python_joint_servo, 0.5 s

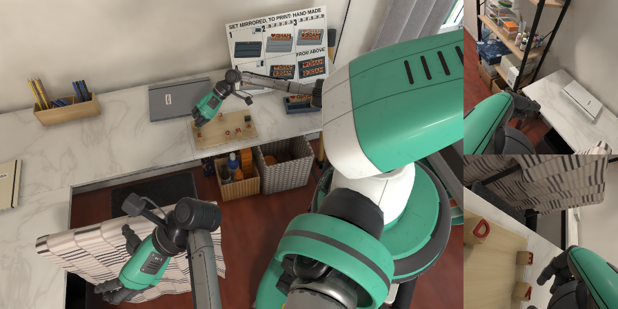R joints 52 34 -38 66 88 -58 -107, 659 -194 60, 59 8 -80, -12 99 1, 18, tips 14 24 124, 15 70 126, 7 43 74, -10 40 66, -22 39 60. L joints 49 100 -16 144 -118 104 -13, 410 394 378, 80 6 -60, 24 -95 22, 96, tips 15 12 123, 21 -106 124, 4 -106 125, -13 -107 122, -28 -104 102. Torso joints 230. Base. Camera 91 424 981, 33 -47 -81, -86 -51 -5
right.servo_j([0.914, 0.593, -0.663, 1.153, 1.535, -1.020, -1.864])
right.gripper.move(0.018)
right.move_thumb(0.014, 0.024, 0.124)
right.move_index(0.015, 0.070, 0.126)
right.move_middle(0.007, 0.043, 0.074)
right.move_ring(-0.010, 0.040, 0.066)
right.move_little(-0.022, 0.039, 0.060)
left.servo_j([0.848, 1.751, -0.282, 2.505, -2.068, 1.812, -0.224])
left.gripper.move(0.096)
left.move_thumb(0.015, 0.012, 0.123)
left.move_index(0.021, -0.106, 0.124)
left.move_middle(0.004, -0.106, 0.125)
left.move_ring(-0.013, -0.107, 0.122)
left.move_little(-0.028, -0.104, 0.102)
torso.move(0.230)
base.move(0.000, 0.000, 0.000)

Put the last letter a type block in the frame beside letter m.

right.servo_j([1.075, 0.442, -0.674, 0.807, 1.615, -1.217, -2.197])
right.move_index(0.015, 0.069, 0.125)
right.move_middle(0.006, 0.043, 0.074)
right.move_little(-0.021, 0.039, 0.060)
